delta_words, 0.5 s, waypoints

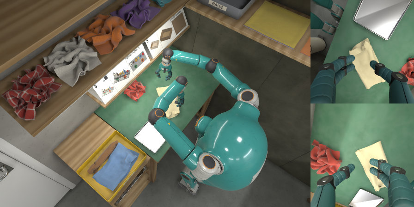R 76 1267 974, -8 100 -2, 99 8 -14, 35, tips 0 -27 146, 12 25 147, -12 25 147. L 148 1267 757, -8 100 -2, -97 -8 23, 35, tips 0 27 145, 12 -25 147, -12 -25 147. Base. Camera 1422, 1 86 51, 100 -1 0

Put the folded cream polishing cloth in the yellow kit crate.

R right 1 down 2 away 3 tipaway 0 open 1t500500500i500500500m500500500 L down 1 away 3 tipaway 0 open 1t500499500i500500500m500500500 B513475500
